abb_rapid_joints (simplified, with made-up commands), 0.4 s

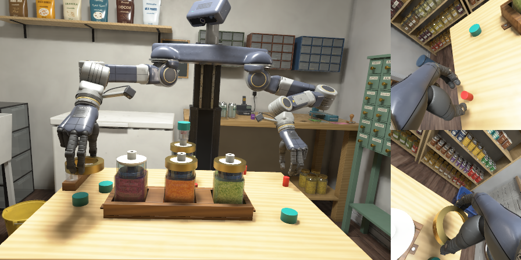R joints 54 89 -91 69 75 -54 23, 642 -358 971, 0 -1 -100, 100 -5 0, 83, tips 15 -4 125, 24 93 125, 6 94 125, -10 42 56, -22 42 51. L joints 79 76 -112 128 29 -69 77, 396 259 884, -1 -1 -100, -97 -24 1, 40, tips 15 -19 124, 23 -74 126, 6 -75 125, -10 -40 66, -21 -39 59. Torso joints 572. Base. Camera 1277 -132 1187, -98 6 -19, 5 100 5
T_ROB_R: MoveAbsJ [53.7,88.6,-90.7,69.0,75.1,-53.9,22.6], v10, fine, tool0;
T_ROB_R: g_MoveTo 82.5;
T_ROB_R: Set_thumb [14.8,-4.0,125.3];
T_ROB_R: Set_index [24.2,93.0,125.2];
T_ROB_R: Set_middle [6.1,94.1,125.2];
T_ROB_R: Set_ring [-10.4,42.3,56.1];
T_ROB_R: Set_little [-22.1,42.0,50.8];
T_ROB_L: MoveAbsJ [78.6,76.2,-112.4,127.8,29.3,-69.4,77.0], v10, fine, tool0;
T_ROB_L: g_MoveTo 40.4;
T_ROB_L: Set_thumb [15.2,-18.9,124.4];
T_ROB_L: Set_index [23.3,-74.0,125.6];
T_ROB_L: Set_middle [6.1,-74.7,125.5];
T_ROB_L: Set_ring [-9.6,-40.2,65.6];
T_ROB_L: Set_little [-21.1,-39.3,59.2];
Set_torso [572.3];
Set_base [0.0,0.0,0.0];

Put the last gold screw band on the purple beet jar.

T_ROB_R: MoveAbsJ [56.6,92.8,-85.3,79.5,85.2,-58.5,10.8], v300, fine, tool0;
T_ROB_R: g_MoveTo 67.8;
T_ROB_R: Set_thumb [16.8,26.0,127.3];
T_ROB_R: Set_index [23.0,74.3,125.2];
T_ROB_R: Set_middle [6.1,78.3,124.2];
T_ROB_R: Set_ring [-10.6,42.5,56.0];
T_ROB_R: Set_little [-21.7,42.0,50.7];
T_ROB_L: MoveAbsJ [78.5,76.3,-112.1,128.0,29.7,-69.5,76.9], v10, fine, tool0;
T_ROB_L: g_MoveTo 40.5;
T_ROB_L: Set_thumb [15.2,-19.1,124.4];
T_ROB_L: Set_index [23.3,-73.7,125.6];
T_ROB_L: Set_middle [6.1,-74.9,125.5];
T_ROB_L: Set_ring [-9.6,-40.2,65.2];
T_ROB_L: Set_little [-20.9,-39.4,59.3];
Set_torso [570.8];
Set_base [-0.1,0.0,0.0];
